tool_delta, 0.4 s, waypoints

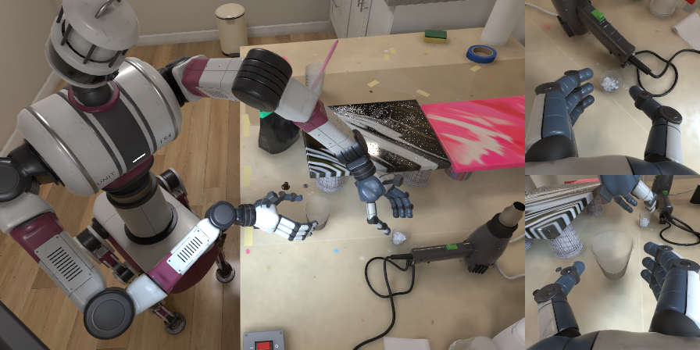R 64 791 531, 92 31 22, 23 0 -97, 87, tips 0 -52 145, 23 52 147, 0 52 147, -23 52 147. L 301 787 493, 50 68 -54, -73 0 -68, 53, tips 0 35 145, 23 -36 147, 0 -36 147, -23 -36 147. Camera 861, -5 76 65, 100 6 0

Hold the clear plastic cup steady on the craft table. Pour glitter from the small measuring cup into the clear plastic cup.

R487500543500500500486t500512500i500491500m500491500r500491500 L489499544500500500503t500503500i500500500m500500500r500500500
